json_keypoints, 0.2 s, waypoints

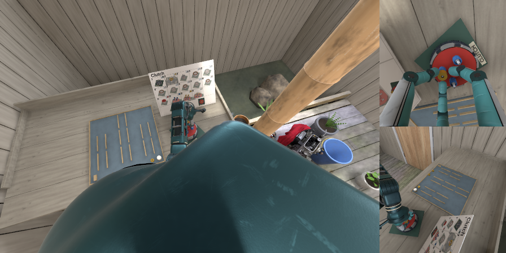R 346 -392 96, -1 1 -100, -16 99 1, 26, tips 0 -17 153, 20 12 152, -21 12 152. Base. Head -53 63. Camera 68 -50 885, 28 -36 -89, -79 -61 0
{"arm": {"points": [347.0, -392.5, 216.3, 349.7, -414.5, 96.1, 342.4, -368.7, 96.5], "thumb": [0.0, -17.5, 152.9], "index": [20.0, 11.6, 151.6], "middle": [-20.7, 11.9, 152.2]}, "base": [0.0, 0.0, 0.000], "head": [-0.918, 1.097]}

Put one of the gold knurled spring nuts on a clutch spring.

{"arm": {"points": [346.6, -390.8, 216.4, 358.0, -414.5, 96.5, 335.3, -368.6, 96.2], "thumb": [0.0, -23.9, 151.4], "index": [20.0, 11.0, 152.6], "middle": [-21.1, 12.4, 152.2]}, "base": [0.1, 0.0, 0.001], "head": [-0.916, 1.097]}
